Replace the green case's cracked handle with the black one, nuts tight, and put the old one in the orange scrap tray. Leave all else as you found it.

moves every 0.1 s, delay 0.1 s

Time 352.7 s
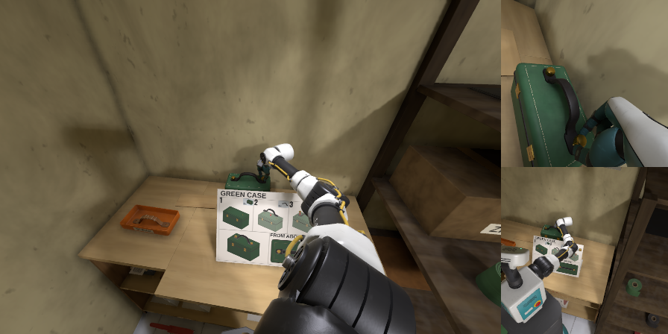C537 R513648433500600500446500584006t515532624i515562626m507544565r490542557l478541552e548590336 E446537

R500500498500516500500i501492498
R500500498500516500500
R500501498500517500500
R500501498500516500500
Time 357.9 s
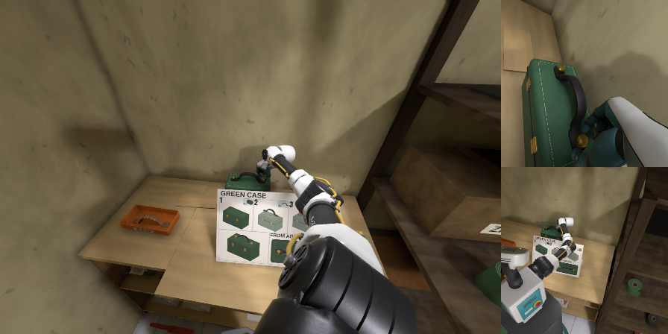C537 R513651433501600500433500575014t515527624i515567625m506543574r490540566l479539559e544590337 E446537

Ri500493500
Rt500504500i500495500
R501497497500501500500t500502499i500497499
Rt501507498i502491497m500500498r500500499l500500499
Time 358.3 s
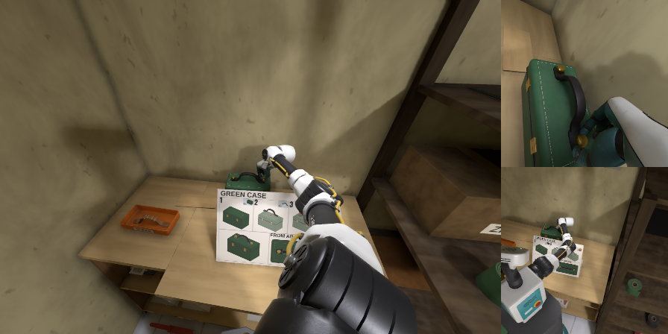C537 R514651433500600500433500575007t515531625i515562626m506544575r490540566l479539559e544590337 E446537

R501497497500503500500t501512496i502486495m500500497r500500497l501500497
R501498498500512500500t501513496i502484495
R501497497500523500500t501513496i502485495m500500497r500500497
R500497497501530500500m500500497r500500497l501501498
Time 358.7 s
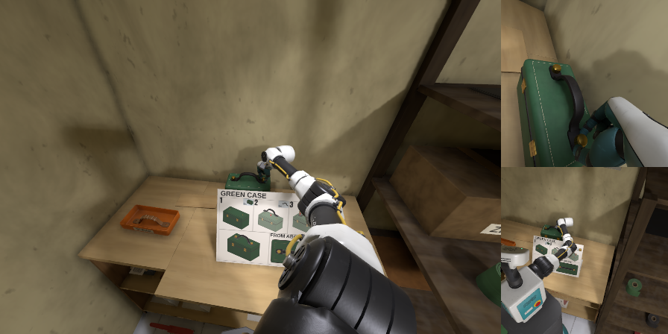C537 R514651433500600500441500581005t515532624i515561626m506544572r490540563l479539557e546590336 E446537

R500497497501534500500m500500497l501501498
R500497498501538500500m500500497r500500497l500500498
R500498498500542500500m500500497r500501497l500500498
R500497498500546500500
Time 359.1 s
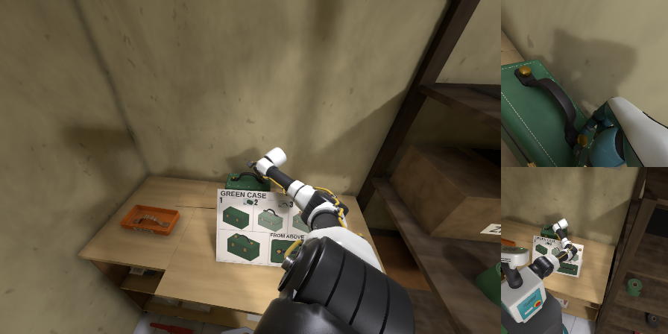C537 R514651433500600500484500599005t515533624i515561626m506544568r490540560l479540554e548595332 E446537

R501498498500553500500m500500497r500501497l500501498
R501498499500554499500
R500497498500546499500
R500497498500536499500m500500497r500501499l500501499
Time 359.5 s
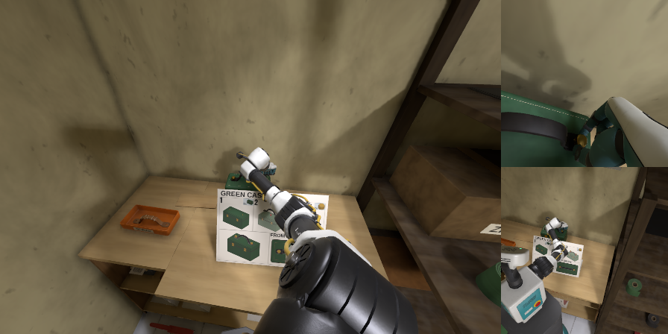C537 R514651433500600500550500587006t515532624i516560625m507544565r490541557l479540552e531601333 E446537

R501497498501531499500
R501497498500524499500
R500497497500513499500m500501499r499501499
hold
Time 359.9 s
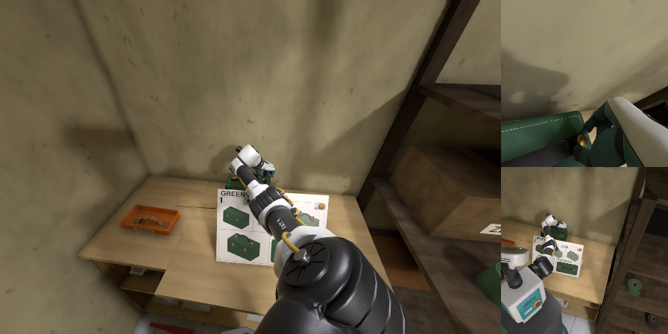C537 R514651433500600500578500562006t514532624i516560625m507544563r490542556l478541551e513595337 E446537

hold
hold
hold
hold
R500496496
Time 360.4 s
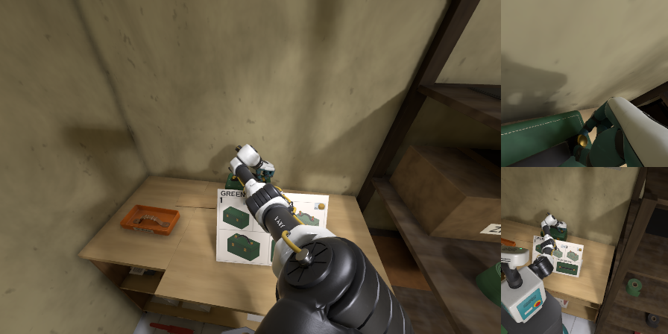C537 R514651433501600500579499561006t514532624i516560625m507545562r490543556l478541551e510594337 E446537

hold
hold
hold
Rt501507498i501493498
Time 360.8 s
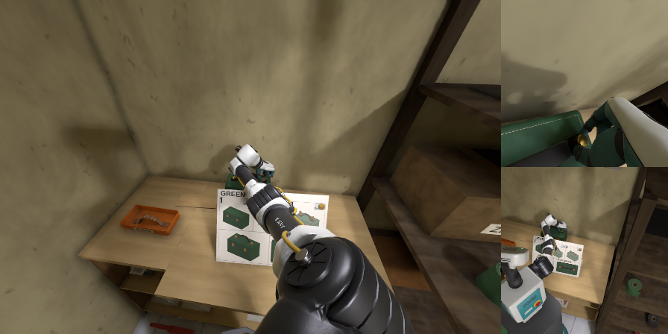C537 R514651433501600500579499561006t514532624i516560625m507545562r490543556l478541551e511594337 E446537

R500496497500498500500t500499500i500499500
R500496497500488500500t500498500i500502500
R501497497500476500500t500495500i500503500
R501497497500469501500t501494500i500505499m500500502r500499502l500499502
R501498497500463501500t501497500i500506499m500497504r501497503l500499504
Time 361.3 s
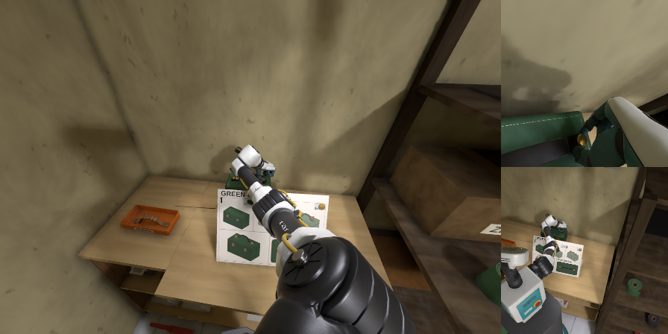C537 R514650433501600500570499572010t514530624i515563626m507545562r490543556l478541551e518598335 E446537

R500498498500453501500i500504499m500499505r500498506l500499503
R500498498500446500500i499501500m500499508r500499504l501499505
R500497498500448500500r500500503
R500497498500453501500i500499501m500500503r500500502l501499504
